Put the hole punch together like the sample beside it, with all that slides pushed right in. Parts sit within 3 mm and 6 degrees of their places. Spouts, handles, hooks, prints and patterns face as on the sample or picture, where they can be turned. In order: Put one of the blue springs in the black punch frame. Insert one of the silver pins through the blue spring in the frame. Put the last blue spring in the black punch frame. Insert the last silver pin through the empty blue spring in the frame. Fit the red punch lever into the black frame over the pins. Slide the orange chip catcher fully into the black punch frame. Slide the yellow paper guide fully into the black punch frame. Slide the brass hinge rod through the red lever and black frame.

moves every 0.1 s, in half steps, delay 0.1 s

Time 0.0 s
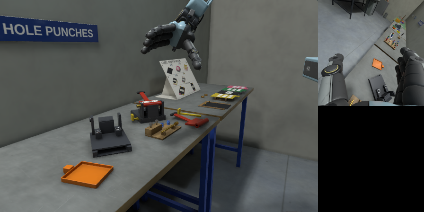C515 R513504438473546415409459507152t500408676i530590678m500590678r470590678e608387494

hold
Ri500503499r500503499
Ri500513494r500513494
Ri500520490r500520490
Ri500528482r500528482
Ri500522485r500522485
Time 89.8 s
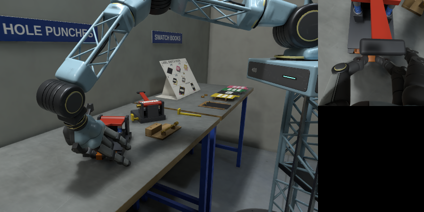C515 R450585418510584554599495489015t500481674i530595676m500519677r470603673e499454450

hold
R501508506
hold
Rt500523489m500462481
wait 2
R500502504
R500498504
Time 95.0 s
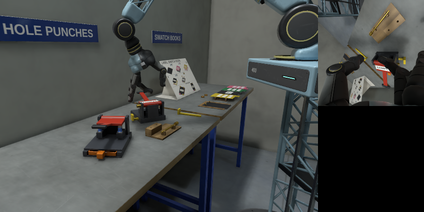C515 R500544501544587520410542515039t500468676i530625657m500530678r470624657e542394483

R535526574519566512500e507510537
R535526576519566512500
R535528574519566510500
R536530572519568508500
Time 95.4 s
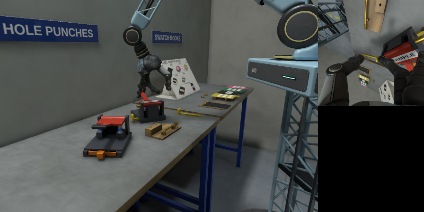C515 R508550517545589510428530563039t500468676i530625657m500530678r470624657e543397491

R536532572519568508500
R536532572519566508500
R536534572519566508500
R536538570520566506500e500524540
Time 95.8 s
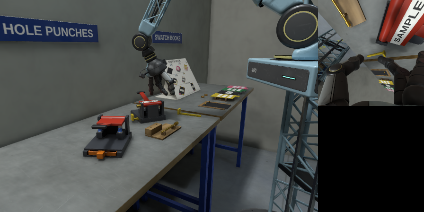C515 R515557532543590499468516593039t500468676i530625657m500530678r470624657e542401498

R534540569520568506500e500526542
R536542570520568506500e498530540
R534544565520566504500e498532540
R531550557516558503500e496536540
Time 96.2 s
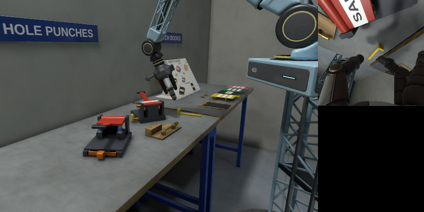C515 R522565545538592492513504599039t500468676i530625657m500530678r470624657e542408507

R528554547514548503500e493536535
R522550526510528503500
R511538507504510502500
R504520500
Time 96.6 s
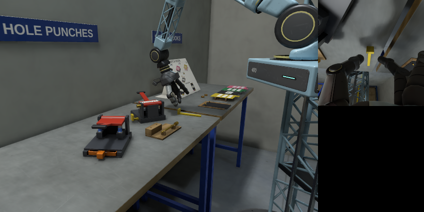C515 R527577553534593488542497591039t500468676i530625657m500530678r470624657e540415513

hold
hold
hold
hold
hold
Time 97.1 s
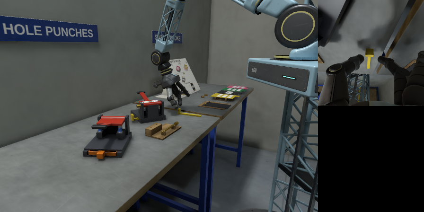C515 R527577553533594488542497591039t500468676i530625657m500530678r470624657e540415513

hold
R505510494
R507522489502502502500
R509526489
R507524495t500502500m500497500
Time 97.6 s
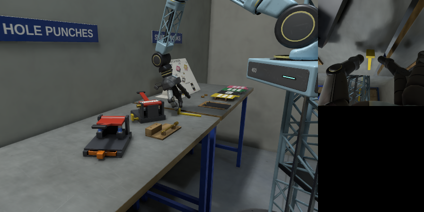C515 R528581552533594489542496590039t500468676i530625657m500530678r470624657e539416514

R504522496t500505500m500494500
R502518498t500508500m500491500
R502510498t500511500
Rt500506500m500494499
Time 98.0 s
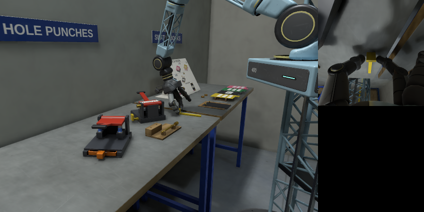C515 R529585551532594489542496590025t500475676i530625657m500523679r470624657e538419514

Rt500500499m500498499
Rt500508496i500497503m500482493r500497503
Rt500519492i500493506m500468485r500493506
R500498500t500527489i500493506m500460479
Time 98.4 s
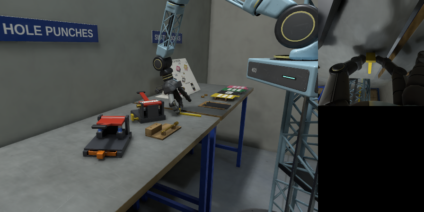C515 R529585551532594489542496590022t500475675i530622659m500520677r470622659e538419515

R500484500t500526489i500492506r500492506
R500466500500498502500i500492506r500492506
R501452494499490506500i500492506r500492506
R499446488497480510500i500492505r500492505
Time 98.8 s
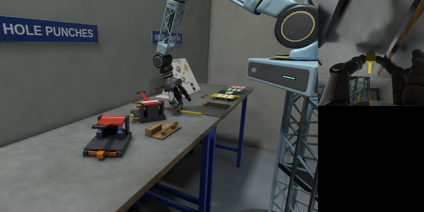C515 R529579551531595490540497592021t500476675i530613667m500520677r470613667e541413512

R498438478495462516500i500492505r500492505
R497436466494446522500i500492505r500492505e572420482
R493442449494436526500i500492505r500492505e576424483
R490454437492432523500e570434484
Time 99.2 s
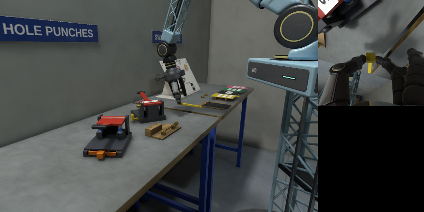C515 R528565542517599497496504600021t500476675i530602673m500520677r470602673e554397508

R486468430492430521500e561448488
R487478426492430521500
R487486424494430522500
R487492422494430522500
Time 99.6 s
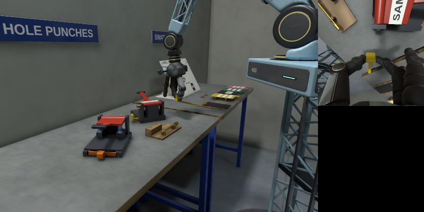C515 R525560528504600499451503587021t500476675i530600675m500520677r470600675e566388505

R487498421494432522500
R487500422496432522500
R485504422498430522500
R485508422498430524500
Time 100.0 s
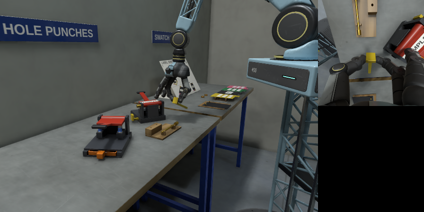C515 R521560509488599495411491544021t500476675i530600675m500520677r470600675e572385506

R485512422500432524500
R485512422502432526500
R485516420504432526500
R487516422506434527500
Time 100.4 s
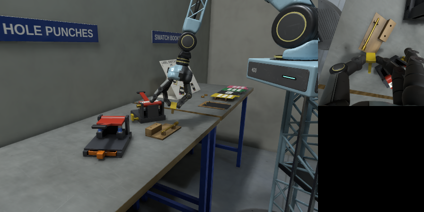C515 R518563491474596488404473494021t500476675i530600675m500520677r470600675e571387508

R486516428510440523500
R488516437512448519500e440506450
R487514441514450517500e442508453
R491514447517452516500e444508449
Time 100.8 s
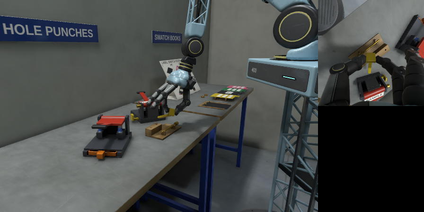C515 R515566478465593485419462455021t500476675i530600675m500520677r470600675e559388499

R491514449519452512500e445510445
R491514449521452510500e447510439
R488514451525454508500e448508431
R486516453526454506500e450510427
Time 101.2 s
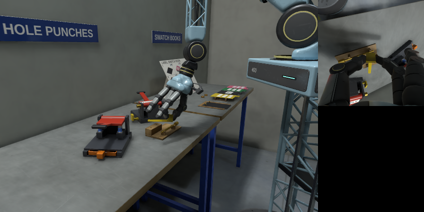C515 R513568469463592488440466427021t500476675i530600675m500520677r470600675e548390486

R486516453528452505500e451510421
R490516453530450503500e453510415
R492520453530452503500e456516412
R490530455530452501500e451528415
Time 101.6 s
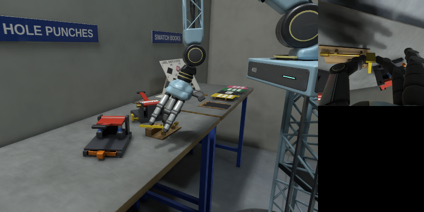C515 R510573458464593495476486404021t500476675i530600675m500520677r470600675e538393469

R487540463526458500500e446538429
R486542479516474499500e452542455
R491536493e464536481
R496520500502498500500e482520494
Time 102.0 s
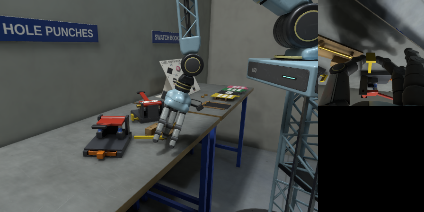C515 R508581454465594499492496400021t500476675i530600675m500520677r470600675e528401459

Re494506499
hold
hold
hold
hold
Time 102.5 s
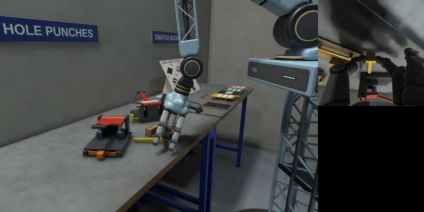C515 R508582454465594499492496400021t500476675i530600675m500520677r470600675e527402459

hold
R493498505500500504500
R489498509499502506500
R487498507
R488500503
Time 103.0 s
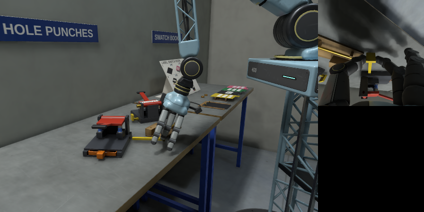C515 R506581455463593499492496400021t500476675i530600675m500520677r470600675e527402460

R486500501
R486500503
R488498501
R490498501
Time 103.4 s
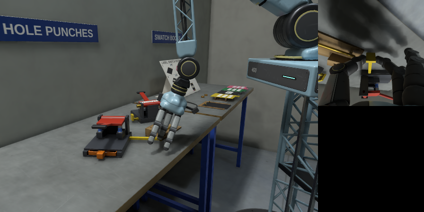C515 R503581455463593499492496400021t500476675i530600675m500520677r470600675e527402460

R492500501
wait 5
R496500500
hold
hold
R488500501
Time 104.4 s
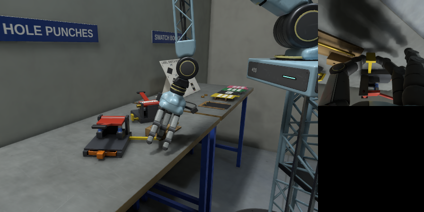C515 R502581455463593499492496400021t500476675i530600675m500520677r470600675e527402460

R480502502
R472502501
R466502503
R464500503
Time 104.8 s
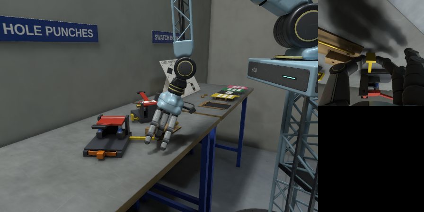C515 R499582456463593499491496400021t500476675i530600675m500520677r470600675e527402460

R462500503t500526489m500462481r500499500
R462500503
R461500505
R461500505r500498501
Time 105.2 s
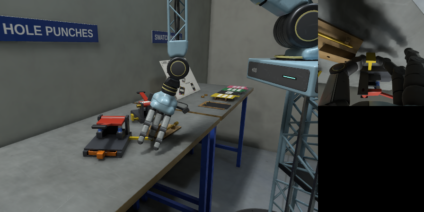C515 R492582456463593499491496400021t500476675i530600675m500520677r470599675e526403460

R462500503
R462500503
R464500503
R466500503
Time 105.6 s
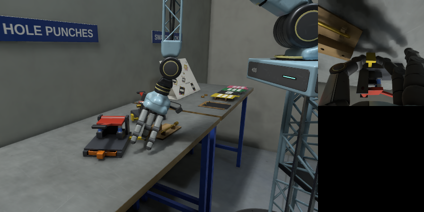C515 R485582457463593499491496400021t500476675i530600675m500520677r470597676e526403460

R468500501
R472500501
R476500502
R478500502
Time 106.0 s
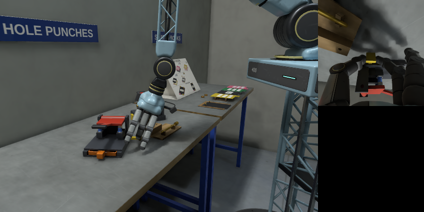C515 R481582457463593499491496400021t500476675i530600675m500520677r470597676e525404459

R480502502
R484502501
hold
hold
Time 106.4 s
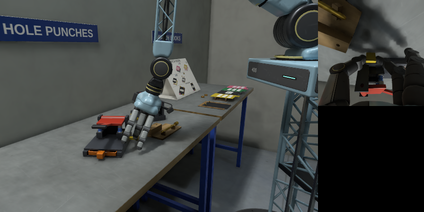C515 R479582457463593499491496400021t500476675i530600675m500520677r470597676e525404460

R494500499
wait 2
R496500500e503502516
R498500500t500520492m500470487r500499500e503500516
R500498500t500507498m500489497e501500506
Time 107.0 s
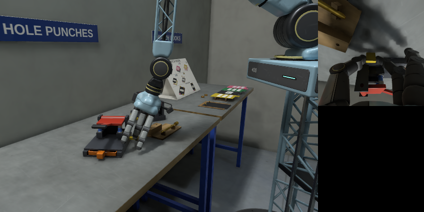C515 R479582457463593499491496400021t500476675i530600675m500521677r470596676e525405461

R500500500t500499500m500499500r500501500e500500502
R500500500m500500499r500501500
Rt500499500m500500499
Rm500500499
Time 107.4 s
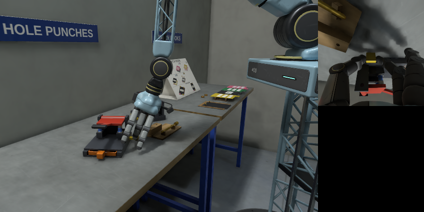C515 R479582457463593499492496400026t500474675i530600675m500523678r470597676e525404462

R502498500t500497500m500502500
R510486499t500492500i500508495m500507500r500509495
R522472500498498500500t500499500i500525482m500499500r500528481
R533460507498492500500t500506499i500521486m500491498r500523484
R540458520500484500500t500516496i500508494m500478493r500510493
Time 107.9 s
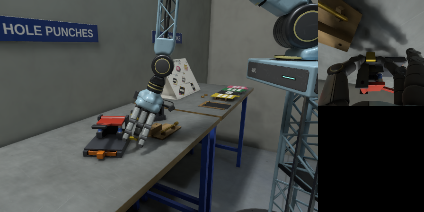C515 R482578457463593498493495400032t500470675i530614666m500526678r470614666e530399464

R539468530500478500500t500500501i500507494m500501501r500507494e541468552
R537480535498474500500t500499501i500505496m500503502e536482568
R533488537498472500500t500495502m500511504e537490582
R533490539498474498500
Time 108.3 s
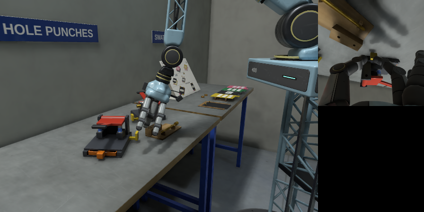C515 R491571464463593491513495401022t500475675i530625657m500520678r470624658e539394477

R531490537498474498500
R527492533498476500500m500501500
R527496531498478500500
R527496531498478498500
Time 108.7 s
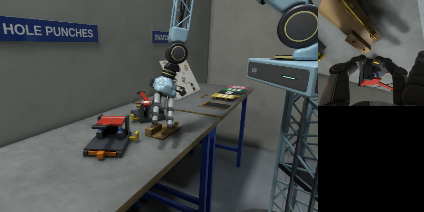C515 R497569471466593485528495404025t500475676i530625657m500523678r470624657e548394494

R527496531498478498500
R527496533498478500500
R525498530498480500500
R524498528498480498500
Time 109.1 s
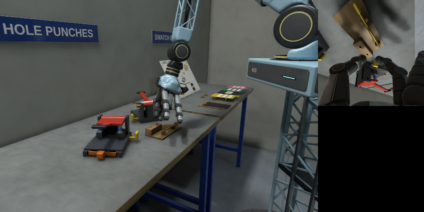C515 R503568477470593479544494410025t500475676i530625657m500523678r470625657e559396511

R524500526498480498500
R524498528498480500500
R526498528498480500500e567530578
R529500531498478500500
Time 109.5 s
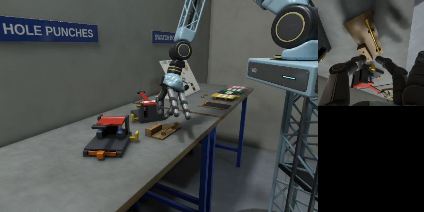C515 R509568484474593474559493419025t500475676i530625657m500523678r470625657e573402528

R531502533498474498500
R533502537498472498500e578544571
R533502539498474500500e575544563
R537514537498470500500e572556565
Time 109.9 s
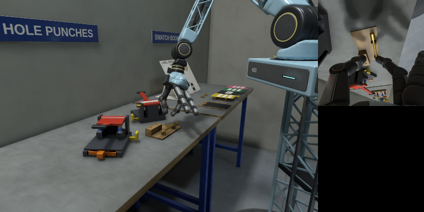C515 R515568491480593469572492431025t500475676i530625657m500523678r470625657e589411543

R540528542500464498500e564568566
R529538531500474498500e534560547
R511538511500488500500e496536522
R500526498
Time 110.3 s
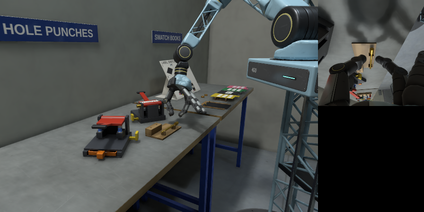C515 R522575498487593465585492448025t500475676i530625657m500523678r470625657e597423553

R500512496
hold
hold
hold
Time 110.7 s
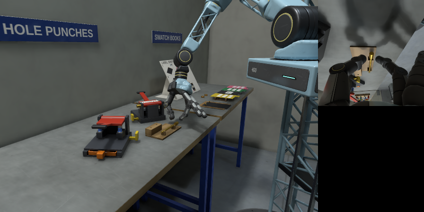C515 R522577497487593466585492448025t500475676i530625657m500523678r470625657e596423553

hold
R501510494504502496500
R499518490510502497500
R497520490
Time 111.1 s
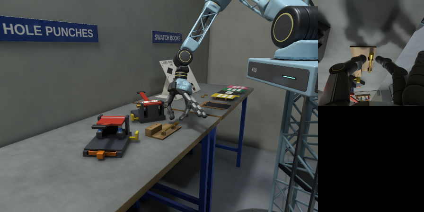C515 R522579496488594469584493447025t500475676i530625657m500523678r470625657e589420550

R499518494506500499500t500501500m500498500
R502518498t500504500m500495500
R498518496
Rt500504500m500495500
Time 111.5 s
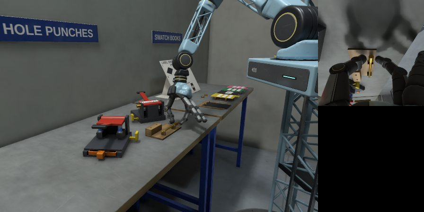C515 R522582495489595471584494447021t500476676i530625657m500520678r470625657e582420547

Rt500504500m500495500
Rt500504500m500495500
R500500500t500504500m500495500
Rt500504499m500492497r500499501
